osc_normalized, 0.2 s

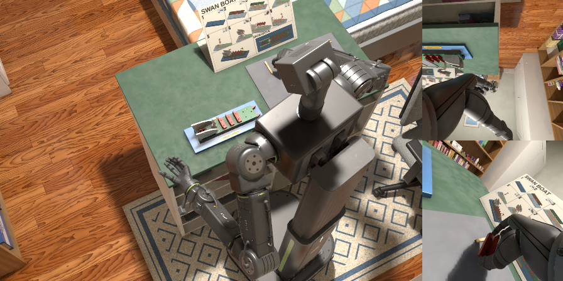R 477 -350 61, 19 9 -98, 88 44 21, 31, tips 13 8 105, 13 66 105, 6 38 53, -8 34 48, -18 34 43. L 338 347 238, 88 38 28, -46 52 72, 81, tips 13 10 103, 18 -89 104, 3 -90 105, -11 -90 102, -24 -88 86. Base. Camera -344 622 1866, 36 -26 -90, -63 -78 -3

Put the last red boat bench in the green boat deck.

[-0.026, 0.092, 0.021, 0.046, -0.061, 0.222, 0.62, 0.000, 0.000, 0.000, 0.000, 0.000, 0.000, 0.000, 0.000, 0.000, 0.000, 0.000, 0.000, 0.000, 0.000, 0.000, 0.000, 0.000, 0.000, 0.000, 0.000, 0.000, -1.00, 0.000, 0.000, 0.000, 0.000, 0.000, 0.000, 0.000, 0.000, 0.000, 0.000, 0.000, 0.000, 0.000, 0.000, 0.000, 0.000, 0.000, 0.000]
